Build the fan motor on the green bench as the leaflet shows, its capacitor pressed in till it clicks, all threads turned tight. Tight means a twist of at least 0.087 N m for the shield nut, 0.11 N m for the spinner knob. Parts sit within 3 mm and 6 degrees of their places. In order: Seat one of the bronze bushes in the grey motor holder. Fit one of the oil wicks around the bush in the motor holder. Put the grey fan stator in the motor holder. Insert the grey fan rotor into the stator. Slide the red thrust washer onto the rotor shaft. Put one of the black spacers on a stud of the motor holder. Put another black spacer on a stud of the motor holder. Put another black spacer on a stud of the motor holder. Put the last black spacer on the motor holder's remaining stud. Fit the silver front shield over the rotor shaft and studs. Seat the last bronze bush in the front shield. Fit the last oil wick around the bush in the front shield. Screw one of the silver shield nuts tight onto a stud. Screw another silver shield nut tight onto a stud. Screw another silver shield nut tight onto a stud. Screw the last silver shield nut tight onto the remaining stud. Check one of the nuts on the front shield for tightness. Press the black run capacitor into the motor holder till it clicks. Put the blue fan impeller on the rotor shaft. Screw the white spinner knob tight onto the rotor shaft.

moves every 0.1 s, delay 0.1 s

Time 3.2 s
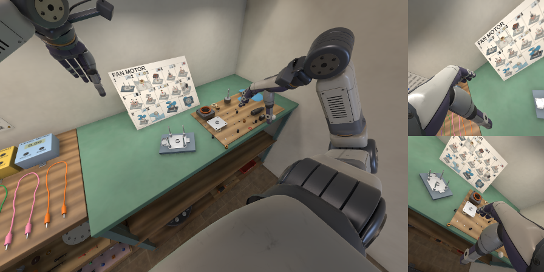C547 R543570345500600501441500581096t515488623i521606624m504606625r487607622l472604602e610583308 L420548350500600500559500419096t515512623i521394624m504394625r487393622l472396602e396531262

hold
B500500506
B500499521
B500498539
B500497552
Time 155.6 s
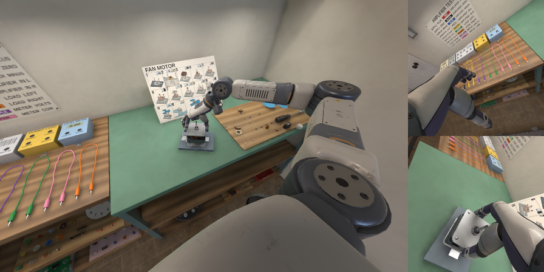C547 R491609364500600500400500506082t516500625i524598627m506595625r490543556l478541551e591554336 L370556238500600500559500419096t515512623i521394624m504394625r487393622l472396602e385550147

R500503500
hold
hold
hold
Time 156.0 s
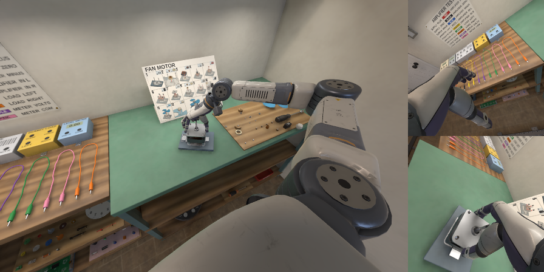C547 R491610364500600500400500506083t516499624i524597627m506595625r490543556l478541551e591554336 L370556238500600500559500419096t515512623i521394624m504394625r487393622l472396602e385550147

Rt499507500i500499500m500495500
Rt500501500i500501500m500500501
Rt500498500i500502499m500502500
Rt500496501m500504500
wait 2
Rm500501500
hold
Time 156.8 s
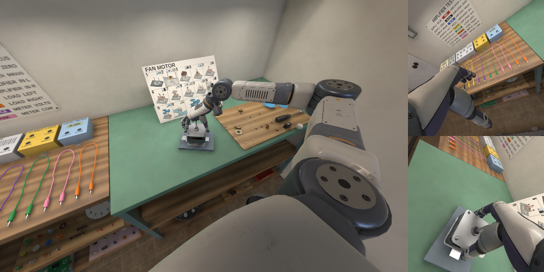C547 R491610364500600500400500506089t516494625i523598627m506600626r490543556l478541551e591554336 L370556238500600500559500419096t515512623i521394624m504394625r487393622l472396602e385550147

Ri500503499
hold
R501499500i500504499
R501496500
R500491500
R500484500t500498500m500503500r500499502l500499501
R499476500i500501500r500497503l501497503
R500470500t500498499i500499500r500498506l500498505
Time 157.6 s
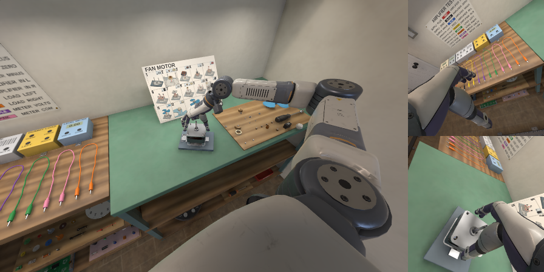C547 R491607364500600500400500506092t516494625i523601626m506600626r490543556l478541551e592553336 L370556238500600500559500419096t515512623i521394624m504394625r487393622l472396602e385550147

R499468499i500501500r500499504l500499503
R500473499r500500503l500500502
R500481500t499499500r500501504l501500502
R500489500
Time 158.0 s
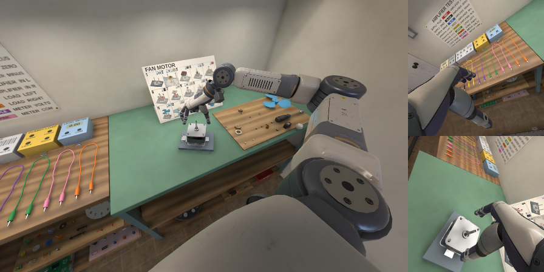C547 R491596364500600500400500506094t516492624i523600626m507602626r490540561l478539555e592551336 L370556238500600500559500419096t515512623i521394624m504394625r487393622l472396602e385550147

R500495500
R500498500r500500502l500500502
hold
Rr500499501l500500502
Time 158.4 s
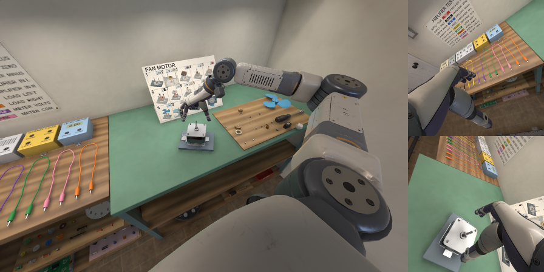C547 R491593364500600500400500506095t515492624i523601626m507602626r490541565l479539558e592551336 L370556238500600500559500419096t515512623i521394624m504394625r487393622l472396602e385550147

hold
R500499500t500506500i500498499m500495499
R501496501500502500500t500512500i500492499m500489499
R504493501500505500500t500511500i500492499m500488500
R510491503500512500500t500510500m500487501
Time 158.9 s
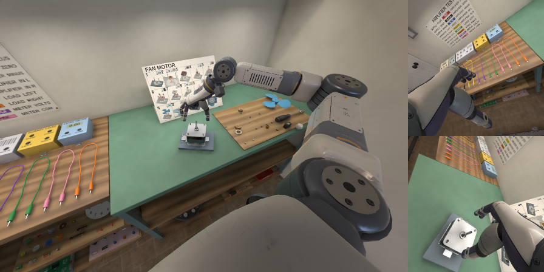C547 R492592364500600500400500508080t515500625i523594627m506595625r490540566l479539559e592551336 L370556238500600500559500419096t515512623i521394624m504394625r487393622l472396602e385550147

R517491504500519500500t500512500i500492499m500487501
R524493506500527500500t500512500i500488500m500488500
R529497506500532500500t500511500i500488500m500488500
R531499507500535500500t500510500i500488500m500487500
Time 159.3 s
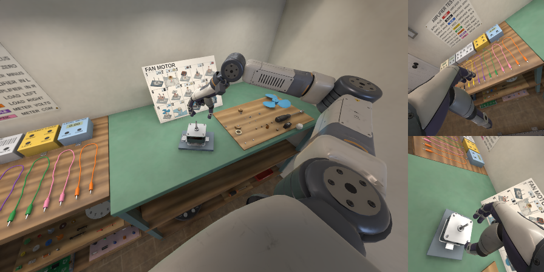C547 R498589366500600500406500534053t515513625i523583625m506580626r490540566l479539560e597550332 L370556238500600500559500419096t515512623i521394624m504394625r487393622l472396602e385550147

R531500508500536500500t500509500i500488500m500488500
R531501508500536500500t500509500i500488500m500494500
R532502508500536499500t500502499i500498500m500497499
R532503508500536499500t501514496i500494498m500492497r500500498l500500498
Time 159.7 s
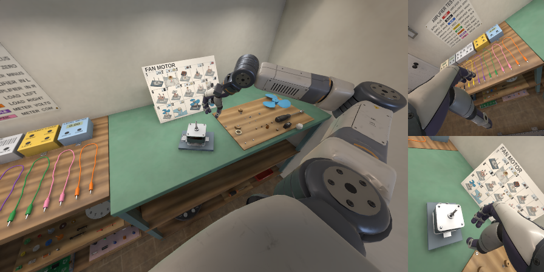C547 R510589369499600500431500573030t515524625i523569625m506568626r490540566l479539560e605551324 L370556238500600500559500419096t515512623i521394624m504394625r487393622l472396602e385550147

R532503508500536499500t500503499i500498499m500497499r499500500l501500500
R531504507500536500500t501515497i499491499m499493498r500500498l500500499
R531504507500536500500t500496502i500500501m500504502r500500501l500500501
R531504508500536500500t500505499i500498500m500498500r500500499l500501500
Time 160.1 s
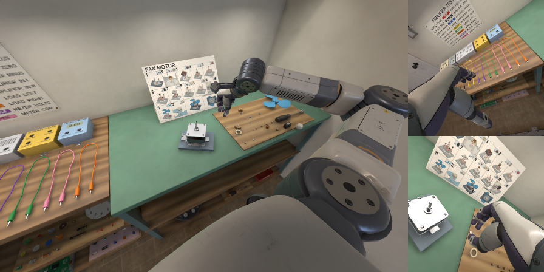C547 R522590372499600500472500596014t516534622i523564624m506562624r490540565l479539559e608551320 L370556238500600500559500419096t515512623i521394624m504394625r487393622l472396602e385550147

R531504508500536499500t499493502i501503501m500505502r500500501l500500501
R531505508499535499500r500500501
R531505508499536499500
R532505508500536499500
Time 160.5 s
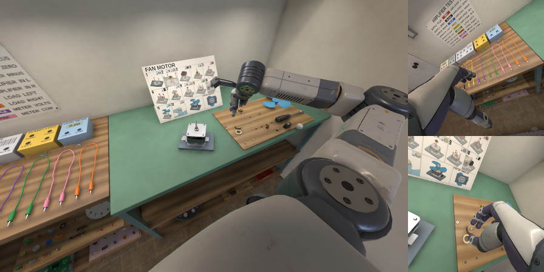C547 R534592375499600500518500598022t515529624i524566625m506566625r490540566l478539559e608552320 L370556238500600500559500419096t515512623i521394624m504394625r487393622l472396602e385550147

R532506508500536499500
R531506508500535499500
R531506508499536499500
R531506507499536499500
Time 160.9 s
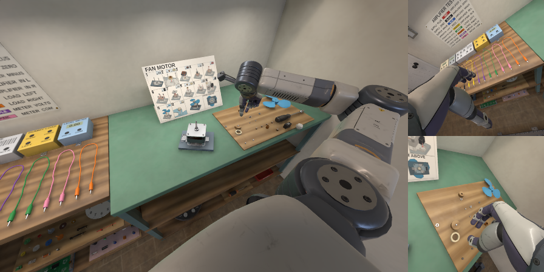C547 R546594378500600500561500580024t515528624i524566625m506566626r490540566l478539560e607552322 L370556238500600500559500419096t515512623i521394624m504394625r487393622l472396602e385550147

R531507507500536500500
R531507508500535500500
R530507508500534500500
R524506506499528499500
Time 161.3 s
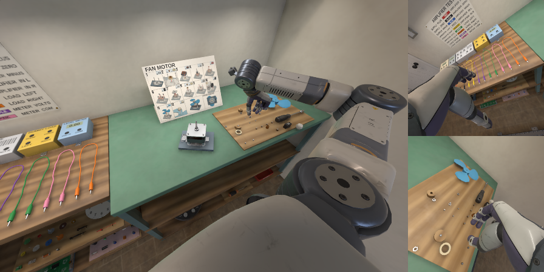C547 R558596381499600500590501544024t515528624i524566625m506567626r490540566l478539560e605552324 L370556238500600500559500419096t515512623i521394624m504394625r487393622l472396602e385550147

R518505505500521499500
R513504504500516499500
R513504503500515500500
R515504503500517500500
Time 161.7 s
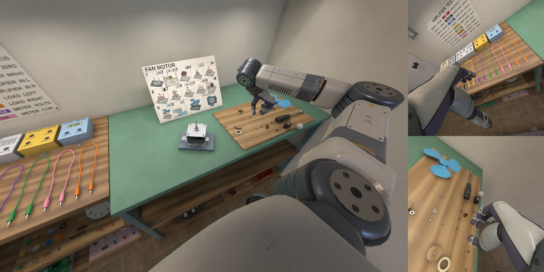C547 R565598382500600500599500517024t515528624i524566625m506567626r490540566l478539560e604551325 L370556238500600500559500419096t515512623i521394624m504394625r487393622l472396602e385550147

R522508505500524500500e496485503 Le500501500
R527510507500531499500e494485504
R531514508500535499500e494491504 Le500498500
R531518507500535500500e493501507
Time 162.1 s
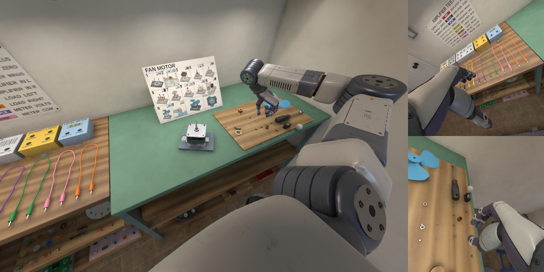C547 R574602384500600500599500484024t515528624i524566625m506567626r490540566l478539560e603546326 L370556238500600500559500419096t515512623i521394624m504394625r487393622l472396602e385551147

R531522507500535500500e492504509
R528527507500533500500
R522529505500527500500
R513528504500519500500
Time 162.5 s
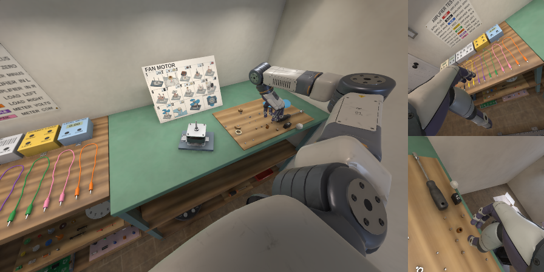C547 R585610387500600500582500442024t515528624i524566625m506567626r490540566l478539560e600547329 L370556238500600500559500419096t515512623i521394624m504394625r487393622l472396602e385550147

R507522501500511500500
R503515500500506500500
R501509500500503500500
R500506500
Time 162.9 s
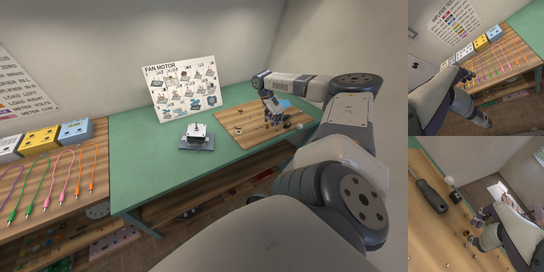C547 R588618387500600500572500431024t515528624i524566625m506567626r490540566l478539560e597548332 L370556238500600500559500419096t515512623i521394624m504394625r487393622l472396602e385550147

hold
hold
hold
R500503501
R500507501500501500500
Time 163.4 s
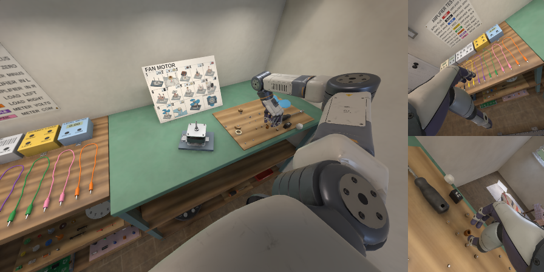C547 R587619388500600500572500430024t515528624i524566625m506567626r490540566l478539560e596548332 L370556238500600500559500419096t515512623i521394624m504394625r487393622l472396602e385550147

R500511501
R500512500
R500511500
R500508500
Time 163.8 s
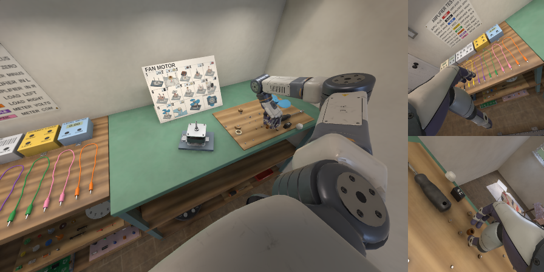C547 R588623388500600500571500430024t515528624i524566625m506567626r490540566l478539560e595548333 L370556238500600500559500419096t515512623i521394624m504394625r487393622l472396602e385550147

R500505500
R500503500
hold
hold
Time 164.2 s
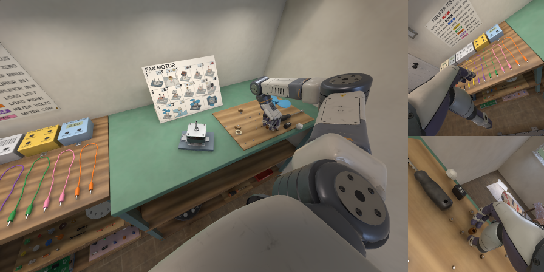C547 R588625388500600500571500430024t515528624i524566625m506567626r490540566l478539560e595549334 L370556238500600500559500419096t515512623i521394624m504394625r487393622l472396602e385550147

R500500500
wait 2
Rt500505500i500495500m500494500
hold
Rt500505500i500495500m500494500
Rt500504500i500494500m500494500
Rt500504500i500495500m500494500
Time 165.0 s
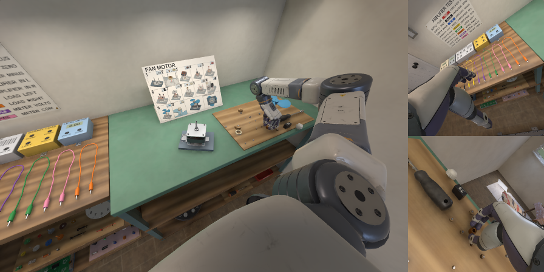C547 R587625388500600500571500430014t515532624i524562626m506561626r490540566l478539560e595549334 L370556238500600500559500419096t515512623i521394624m504394625r487393622l472396602e385550147

Rt500504500i500494500m500494500
Rt500502499i500498499m500498498
Rt501506498i499497499m500497498r500500499l501500499
Rt501511496i499496498m500495497r500500497l501500497
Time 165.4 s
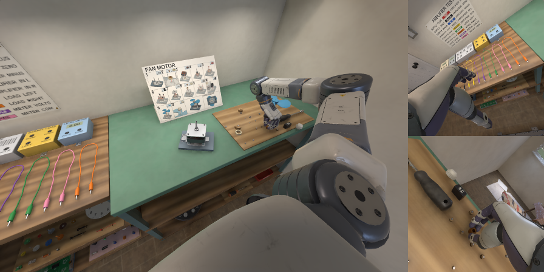C547 R588625388500600500571500430009t515533625i524557626m506557627r490540566l478539560e595549334 L370556238500600500559500419096t515512623i521394624m504394625r487393622l472396602e385550147

Rm500495498
Ri499495498r500500497
Rr500500497l501500497
hold
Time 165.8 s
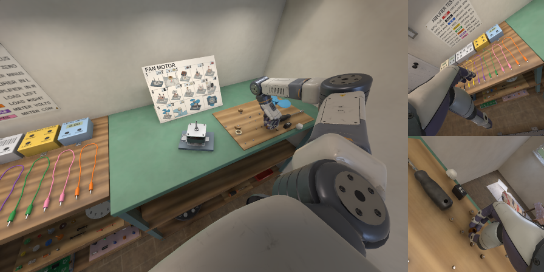C547 R587625388500600500571500430008t515535624i524558625m506557626r490540563l479539557e595549334 L370556238500600500559500419096t515512623i521394624m504394625r487393622l472396602e385550147

Rt501508498i499496499r500500497
Rt500506498i499497499m500496498r500500497l500500498
Rl500501498
R500499500t500507498r500501498
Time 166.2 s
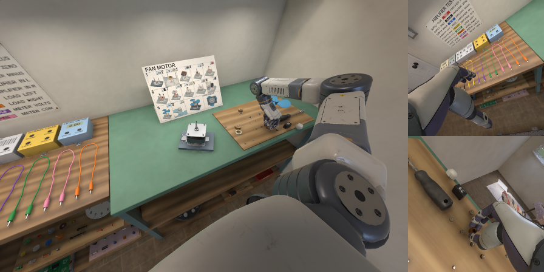C547 R587625388500600500571500430008t515534624i524558625m506557626r491540560l479539554e595549334 L370556238500600500559500419096t515512623i521394624m504394625r487393622l472396602e385550147

R500497500l500501499
R500494500500499500500
R499490500r499502499l500501500
R498483500500497500500
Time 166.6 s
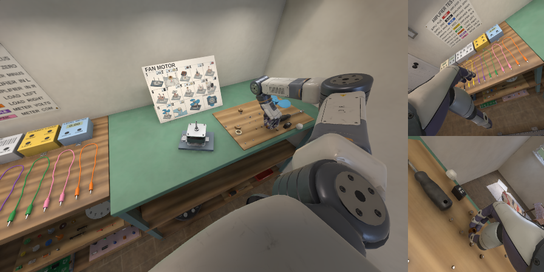C547 R588624388500600500571500430008t515534624i524558625m506557625r491541558l479540552e595549333 L370556238500600500559500419096t515512623i521394624m504394625r487393622l472396602e385550147

R496475499500494500500
R490467498500488500500
R481461495500481500500
R472461493500474500500e507493493
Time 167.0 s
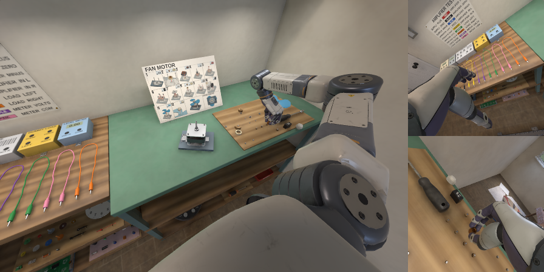C547 R586615388500600500577500436008t515534624i524558625m506557625r490542557l479541552e597548331 L370556238500600500559500419096t515512623i521394624m504394625r487393622l472396602e385550147

R466467492500471499500t500509498i499496499l500500499e504486494
R464475491500470499500t500510497m500495498r500501499l500501499e501485497 Le502499499
R463481491500470500500i499495498e500490499
R463484491499470500500r500501499e499493500
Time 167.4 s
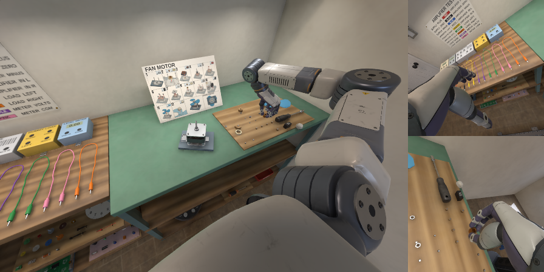C547 R574602385500600501594500467008t515534624i524558626m506557625r490542557l478541552e600544329 L370556238500600500559500419096t515512623i521394624m504394625r487393622l472396602e385550147

R464487491499470500500e497497502
R463488491500470500500r500500499e499499501
R463489491500471501500e499498501
R463489491500470501500
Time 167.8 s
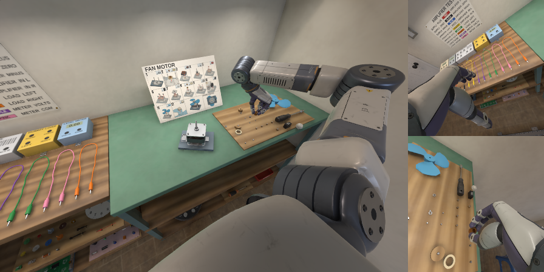C547 R560597381501600500600499506008t515535624i524557625m506557626r490543556l478542551e599542329 L370556238500600500559500419096t515512623i521394624m504394625r487393622l472396602e385549147

R463490491500470501500
R463491491500470500500
R463492491500470500500
R463492492500470500500
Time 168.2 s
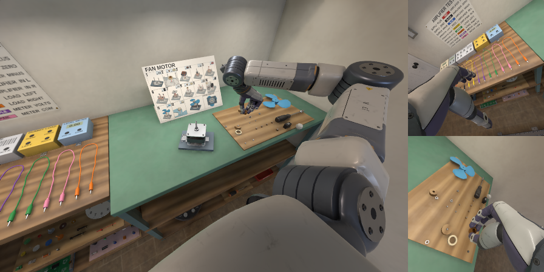C547 R546593378500600500590500543008t515535624i524557625m506557626r490543556l478542551e597541330 L370556238500600500559500419096t515512623i521394624m504394625r487393622l472396602e385550147

R463492491500470501500
R463493491499470501500e493490503
R463493491500470500500
R464494491500470500500
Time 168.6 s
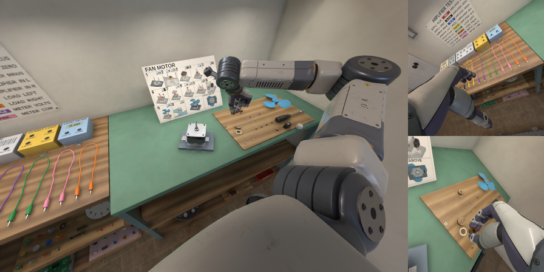C547 R532590375500600500566500575008t515535624i524557625m506557626r490543556l478542551e595538332 L370556238500600500559500419096t515512623i521394624m504394625r487393622l472396602e385550147

R463494491500470501500
R463495491499470501500
R464495492500470501500
R464496491500470501500
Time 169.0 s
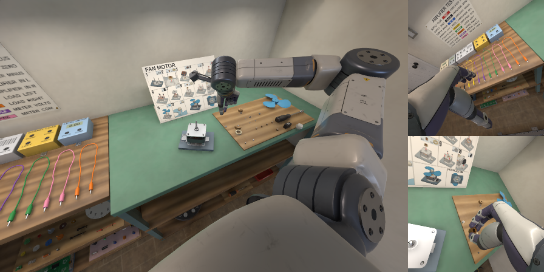C547 R518588371500600500532500595008t515535624i524557625m506557626r490543556l478542551e592535333 L370556238500600500559500419096t515512623i521394624m504394625r487393622l472396602e385550147

R463496491500470501500
R463497491500470500500
R463498492500470500500
R466501492500472501500
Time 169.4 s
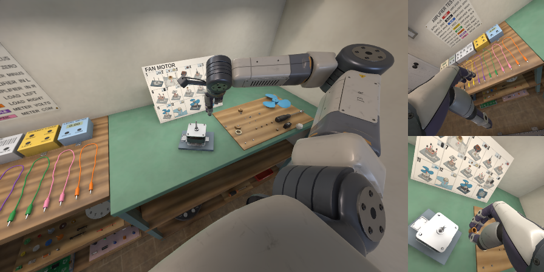C547 R504587368501600500493500600008t515535624i524557625m506557626r490543556l478542551e589533335 L370556238500600500559500419096t515512623i521394624m504394625r487393622l472396602e385550147

R470504493500476501500t502510497i499496499m499494497
R479508495500482501500
R487510497500489501500
R494510498500494501500
